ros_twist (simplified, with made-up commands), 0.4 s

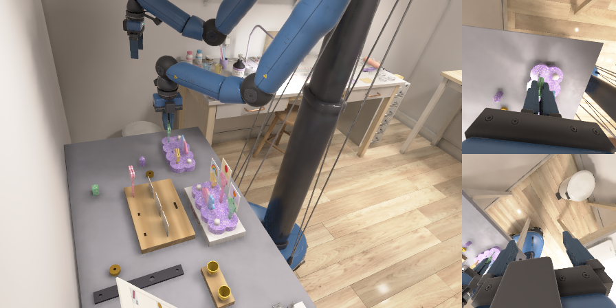R 539 -375 248, 0 0 -100, -14 -99 0, 94. L 422 -66 96, -3 0 -100, -98 -18 3, 9. Base. Camera 464 910 742, -23 -76 -61, -97 18 14

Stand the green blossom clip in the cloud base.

right_twist: {linear: {x: 0.000, y: 0.000, z: 0.000}, angular: {x: 0.00, y: 0.00, z: 0.00}}
right_gripper: {position: 0.094}
left_twist: {linear: {x: -0.007, y: -0.002, z: -0.013}, angular: {x: 0.00, y: -0.06, z: 0.00}}
left_gripper: {position: 0.000}
cmd_vel: {linear: {x: 0.000, y: 0.000}, angular: {z: 0.000}}
